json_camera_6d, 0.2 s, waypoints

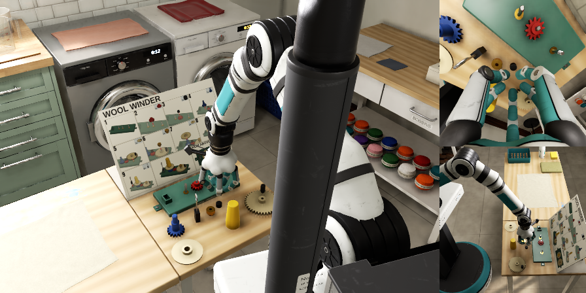R -2 121 1302, -2 76 65, 95 -18 25, 28, tips 0 -22 147, 21 -7 146, 13 18 146, -13 18 147, -22 -7 147. Base. Camera 960, 0 -81 -59
{"arm": {"position": [-0.002, 0.121, 1.302], "rotation": [-0.308, -0.620, 0.722, 0.951, -0.182, 0.249], "gripper": 0.028, "thumb": [0.000, -0.022, 0.147], "index": [0.021, -0.007, 0.146], "middle": [0.013, 0.018, 0.146], "ring": [-0.013, 0.018, 0.147], "little": [-0.022, -0.007, 0.147]}, "base": [0.000, 0.000, 0.000]}

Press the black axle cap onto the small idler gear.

{"arm": {"position": [-0.003, 0.122, 1.302], "rotation": [-0.309, -0.615, 0.725, 0.951, -0.183, 0.249], "gripper": 0.029, "thumb": [0.000, -0.022, 0.147], "index": [0.022, -0.008, 0.146], "middle": [0.013, 0.018, 0.146], "ring": [-0.014, 0.019, 0.147], "little": [-0.022, -0.007, 0.147]}, "base": [0.000, 0.000, 0.000]}
